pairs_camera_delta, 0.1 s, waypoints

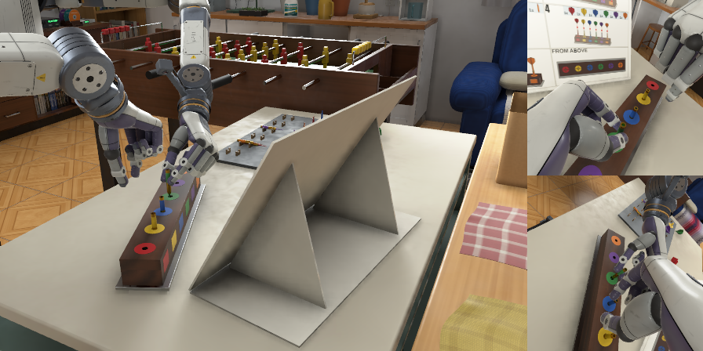R -215 -3 803, 0 92 39, 30 -38 88, 10, tips 15 29 124, 15 64 125, 6 43 74, -10 40 66, -22 39 60. L -167 3 903, -50 84 -23, -74 -27 62, 0, tips 15 -36 124, 16 -54 126, 7 -44 66, -10 -42 59, -22 -41 54. Base. Camera 448, 0 -92 -40

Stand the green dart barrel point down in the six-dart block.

R: position x=+0 y=+0 z=-1 rotation rx=+0.2 ry=+0.1 rz=-0.4 grip=-1 thumb thumb_x=+0 thumb_y=+0 thumb_z=+0 index index_x=+0 index_y=+0 index_z=+0 middle middle_x=+0 middle_y=+0 middle_z=-1 ring ring_x=+0 ring_y=+0 ring_z=+0 little little_x=+0 little_y=+0 little_z=+0 | L: position x=-1 y=+3 z=+1 rotation rx=-0.4 ry=-0.3 rz=-0.3 thumb thumb_x=+0 thumb_y=-7 thumb_z=-2 index index_x=+1 index_y=+8 index_z=-2 middle middle_x=+0 middle_y=+1 middle_z=+1 ring ring_x=+0 ring_y=+1 ring_z=+1 little little_x=+0 little_y=+0 little_z=+0 | base forward=+0 left=+0 turn_left=+0.0
